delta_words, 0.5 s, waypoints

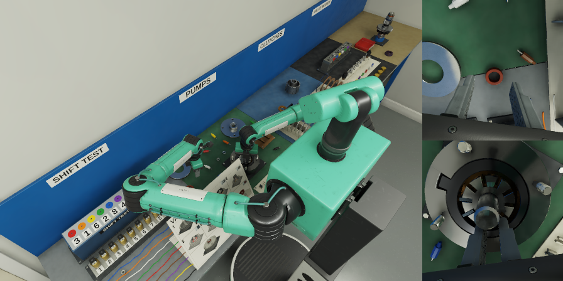R 154 1198 850, 0 100 0, 99 0 -15, 16. L -101 1133 748, 0 100 0, 40 0 -92, 45. Base. Camera 1273, -2 77 64, 100 2 0

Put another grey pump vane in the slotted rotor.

R right 35 up 28 near 55 ccw 24 L right 0 B500500500
